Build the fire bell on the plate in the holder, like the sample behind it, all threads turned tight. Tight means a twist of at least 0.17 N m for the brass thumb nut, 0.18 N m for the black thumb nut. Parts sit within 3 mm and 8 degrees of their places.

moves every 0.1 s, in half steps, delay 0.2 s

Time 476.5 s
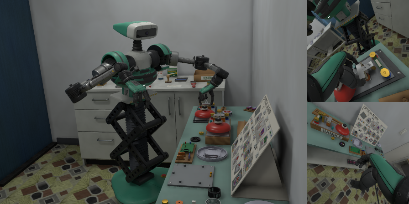C516 R479616637499600500578501437049t515514624i524579625m506579625r490540566l479539560e387603678 L578649735501600503597499477036t515489625i515421626m506455563r490458556l478458551e583594804

Lt500502500i500498500
Lt500503500i500497500
Lt500501500i500496500m500501503r500501502l500501501
Lm500501507r500501504l501503503
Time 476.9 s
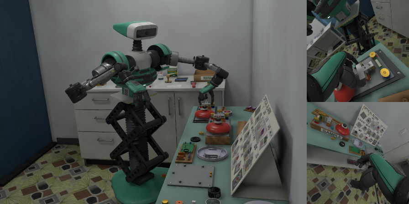C516 R479616637499600500578501437049t515514624i524579625m506579625r490540566l479539560e387603678 L578649735501600503597499477040t515491625i515418626m506455563r490458556l478458551e583594804

Lm500502507l501502505
Lm500500506r500500506l500500504
Lm500500505l500500503
Lr500500504
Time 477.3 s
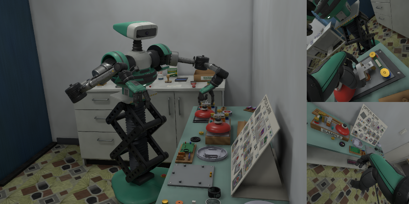C516 R479616637499600500578501437049t515514624i524579625m506579625r490540566l479539560e387603678 L578649735501600503597499477040t515492624i515415626m506457571r490460561l478461556e583594804

Ll500500502
Lr500500502l500500502
L500496500
L502472501l501500501
L507444500500498500500
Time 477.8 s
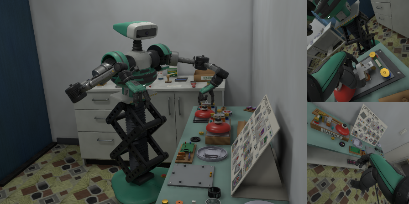C516 R479616637499600500578501437049t515514624i524579625m506579625r490540566l479539560e387603678 L578649735501600503597499477041t515492625i515415626m506457574r490460566l478461559e583594804

L521434497498484499500
L538440494498468499500
L553456492500450500500
L566470491500438500500e504484519
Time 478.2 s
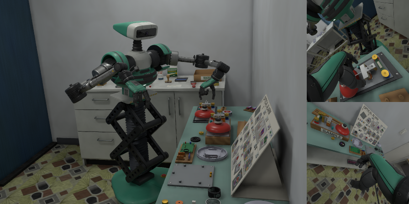C516 R479616637499600500578501437049t515514624i524579625m506579625r490540566l479539560e387603678 L580639734502600502599499484041t515491625i515415626m506457574r490460566l479461559e583592804

L573478491498432499500e503484524
L574480489498432499500e503486521
L572478493497432498500
L567482497497432498500
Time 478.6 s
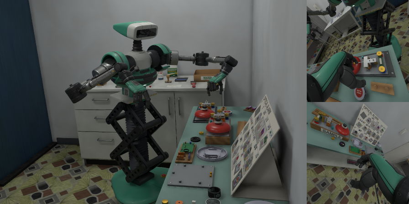C516 R479616637499600500578500437049t515514624i524579625m506579625r490540566l479539560e388603678 L596632732501600503594498533041t515491625i515415626m506457574r490460566l479461559e584588809

L560482504498432499500
L551482510498432499500
L540480519498432499500
L530480527498432499500
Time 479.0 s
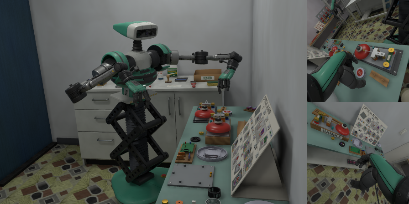C516 R479616637499600500578501437049t515514624i524579625m506579625r490540566l479539560e388603678 L609628733500600502568498573041t515491625i515415626m506457574r490460566l479461559e584587817

L522480536498432499500e483482583
L512480544498432499500
L502480552498432499500
L493482560498432499500
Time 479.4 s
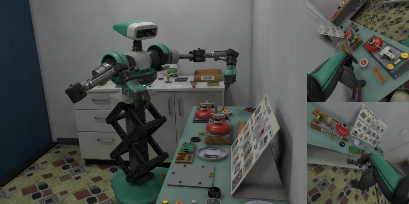C516 R479616637499600500578501437049t515514624i524579625m506579625r490540566l479539560e388603678 L614624740501600501526498596041t515491625i515415626m506457574r490460566l479461559e581584833

L485482567499432502500
L480482570499432502500
L476480573499432502500
L477480574500432500500
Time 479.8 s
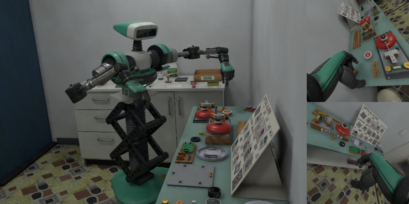C516 R479616637499600500578501437049t515514624i524579625m506579625r490540566l479539560e388603678 L612621751500600501485499599041t515491625i515415626m506457574r490460566l479461559e574581847

L478482569500436500500
L481486562499444502500
L487490537499464502500
L496496514
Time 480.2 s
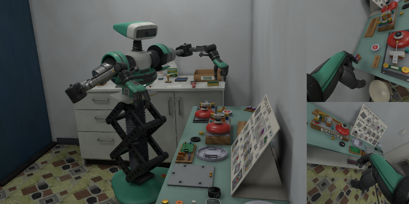C516 R479616637499600500578501437049t515514624i524579625m506579625r490540566l479539560e388603678 L606617767501600500439501579041t515491625i515415626m506457574r490460566l479461559e559577864

hold
hold
hold
B500500501
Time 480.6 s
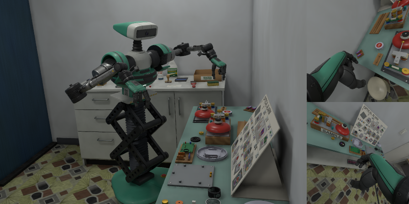C516 R479616637499600500578501437049t515514624i524579625m506579625r490540566l479539560e388603678 L606616768500600500434500575041t515491625i515415626m506457574r490460566l479461559e558576865

B498502510
B495507527
B492513546
B490517558
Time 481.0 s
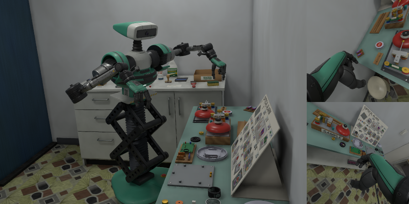C516 R483616638499600500580501440049t515514624i524579625m506579625r490540566l479539560e391603677 L606616773500600500432500573041t515491625i515415626m506457574r490460566l479461559e556576869

B488518563
B489516561
B491513551
B494509534
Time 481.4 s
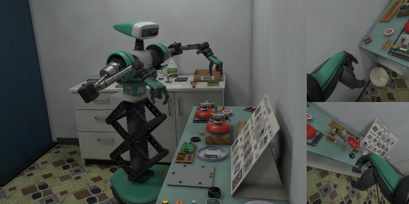C516 R508616653499600500589501454049t515514624i524579625m506579625r490540566l479539560e410603674 L606617807500600500420500560041t515491625i515415626m506457574r490460566l479461559e540576892

B497504515
hold
hold
hold
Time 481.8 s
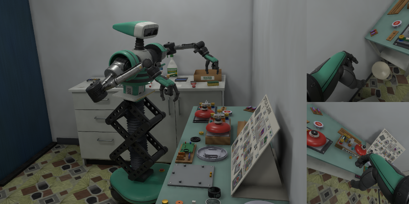C516 R516616658499600499591501460049t515514624i524579625m506579625r490540566l479539560e417603674 L604616818500600500417500555041t515491625i515415626m506457574r490460566l479461559e533576899

hold
hold
hold
hold
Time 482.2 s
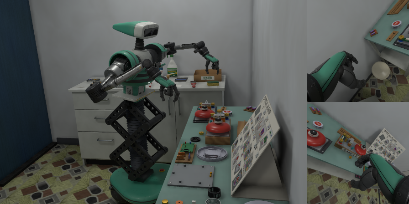C516 R516616658499600500591501460049t515514624i524579625m506579625r490540566l479539560e417603674 L604616817500600500417500555041t515491625i515415626m506457574r490460566l479461559e533576899

hold
Re506512502
Re517530504
R500498500e524544507
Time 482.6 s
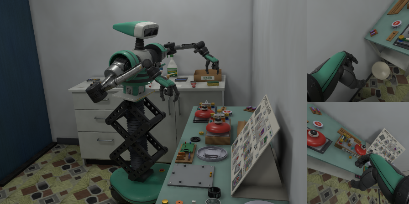C516 R516616658499600500591501460049t515514624i524579625m506579625r490540566l479539560e417604674 L604616817500600500417500555041t515491625i515415626m506457574r490460566l479461559e533576899

Re532550509
Re532546509
hold
hold
